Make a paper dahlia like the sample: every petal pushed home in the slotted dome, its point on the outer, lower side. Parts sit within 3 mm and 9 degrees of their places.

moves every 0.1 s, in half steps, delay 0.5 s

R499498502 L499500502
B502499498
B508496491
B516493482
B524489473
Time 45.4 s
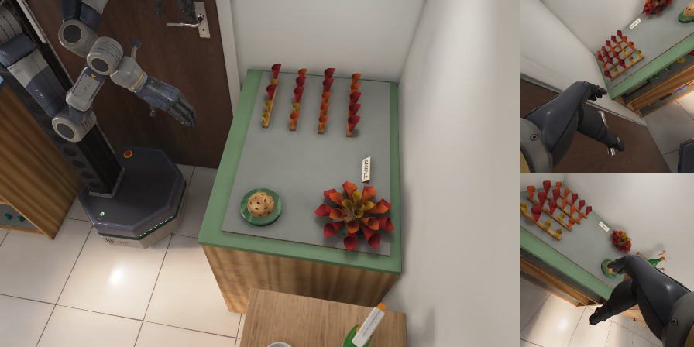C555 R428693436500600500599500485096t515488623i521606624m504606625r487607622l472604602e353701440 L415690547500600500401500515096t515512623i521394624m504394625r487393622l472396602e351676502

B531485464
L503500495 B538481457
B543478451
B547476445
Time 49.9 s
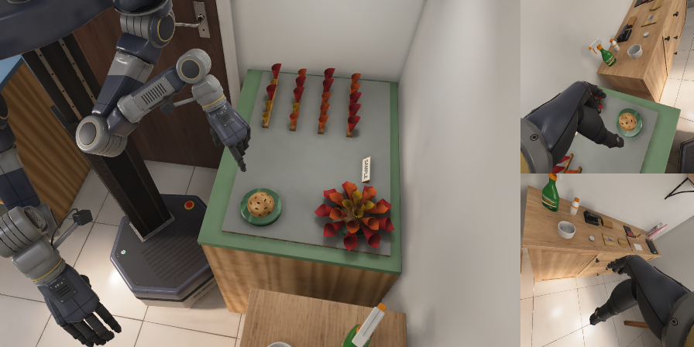C555 R408694305501600502568501426096t515488623i521606624m504606625r487607622l472604602e352701356 L470690398500600500435500576056t515502624i516405625m506456575r490460566l478461560e392676404

R521524517520472491500 Lt500498500i500502500m501500500r499500500l501500500
R521524517520472489500 Li500502500m500500501r500500501
R522524519520472489500 Lt499504501i499496501l500500501
R522524519520472489500
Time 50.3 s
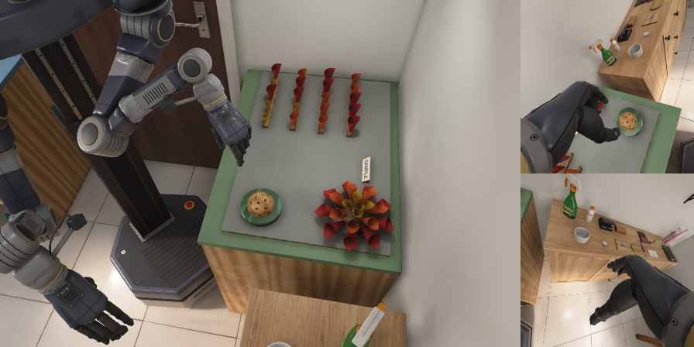C555 R411698307505599513577504437096t515488623i521606624m504606625r487607622l472604602e352701356 L471690398500600500435500576034t515488624i516420625m506456575r490460566l478461560e392676404

R521526517520474489500
R521526515518474491500
R521524517518472491500
R522524519520472489500
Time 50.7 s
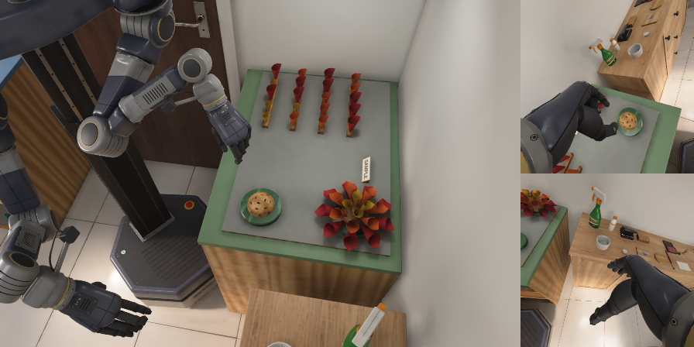C555 R416703311508595529589506456096t515488623i521606624m504606625r487607622l472604602e353700355 L471690398500600500435500576024t515480624i516426625m507457574r490460566l479461559e392676404

R521526517520474489500
R521526517518474491500
R521522517516474492500
R519520516514478492500
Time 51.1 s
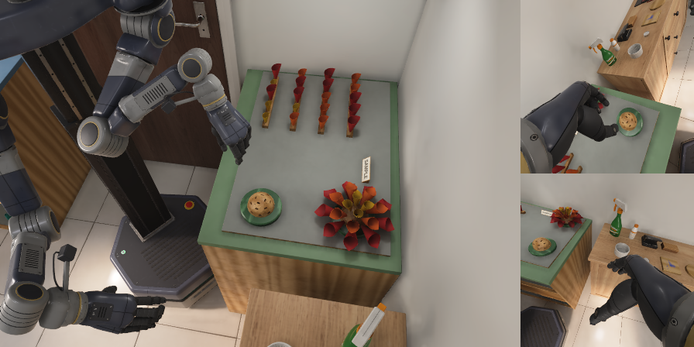C555 R421710315507588547598503479096t515488623i521606624m504606625r487607622l472604602e355698352 L471690398500600500435500576026t515482625i515425625m506456574r490460566l479461560e392676404

R516518512513482493500
R511514512511484493500
R509510510507488496500
R506506507506494498500
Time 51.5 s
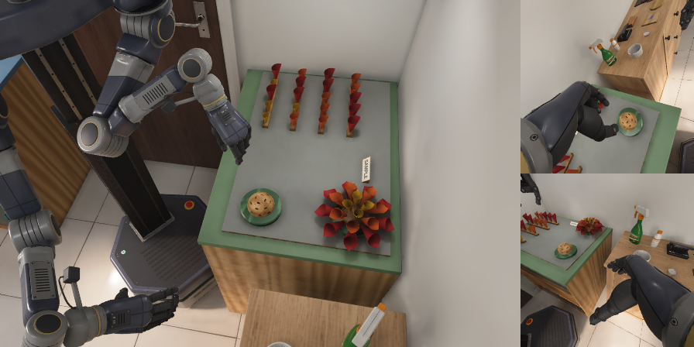C555 R426715319502579561600497500096t515488623i521606624m504606625r487607622l472604602e359695347 L471690398500600500435500576026t515482625i515425625m506456574r490460566l479461560e392676404

R503502505504496499500
hold
hold
hold
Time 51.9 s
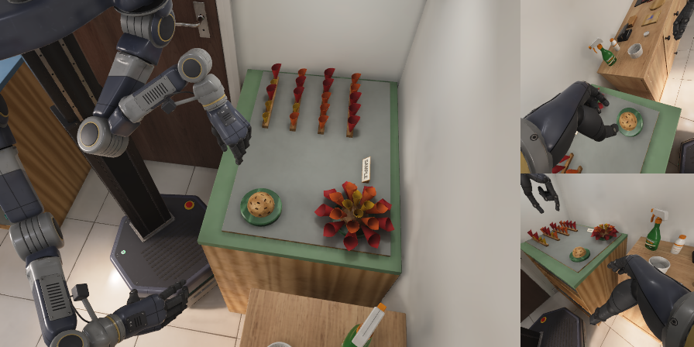C555 R428718322498574567599492512096t515488623i521606624m504606625r487607622l472604602e362692345 L471690398500600500435500576026t515482625i515425625m506456574r490460566l479461560e392676404

hold
hold
R499498504 L500500506
hold
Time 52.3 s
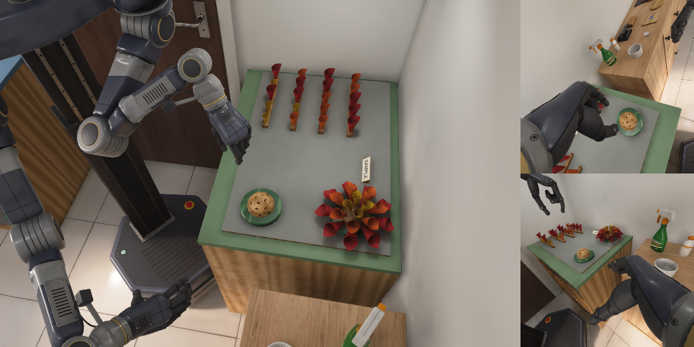C555 R429719322496572570598490516096t515488623i521606624m504606625r487607622l472604602e364690343 L471690398500600500435500576026t515482625i515425625m506456574r490460566l479461560e392676404

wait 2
L501498502
L504498501499500498500
L510496499499500496500
L518492499498500494500
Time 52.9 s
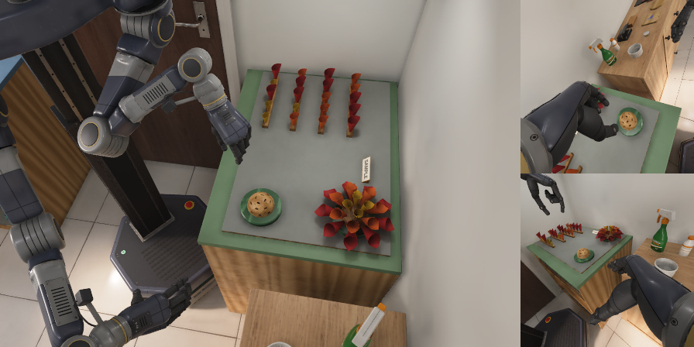C555 R429719323496572570598490516096t515488623i521606624m504606625r487607622l472604602e363691344 L471690399500600500435500576026t515482625i515425625m506456574r490460566l479461560e393676404

L526488497496500493500
L532486498496502491500e529508490
L539484498497502488500e535512493
L545482498496500485500e538512494
L551478499497500482500e544510493
